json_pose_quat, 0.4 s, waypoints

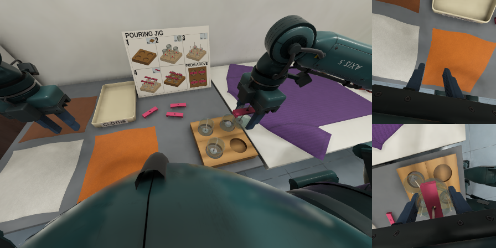R 319 -244 157, 0 0 -100, -100 -2 0, 60. L 381 280 162, 0 0 -100, 0 -100 0, 39. Base. Head -12 52. Camera 103 -15 446, 61 -12 -78, -20 -98 0
{"right": {"position": [0.319, -0.244, 0.157], "rotation": [0.001, -0.716, 0.698, -0.001], "gripper": 0.060}, "left": {"position": [0.381, 0.280, 0.162], "rotation": [0.002, -1.000, 0.000, -0.001], "gripper": 0.039}, "base": [0.000, 0.000, 0.000], "head": [-0.201, 0.900]}

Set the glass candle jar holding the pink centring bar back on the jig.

{"right": {"position": [0.286, -0.253, 0.112], "rotation": [0.001, -0.718, 0.697, -0.001], "gripper": 0.056}, "head": [-0.199, 0.899]}
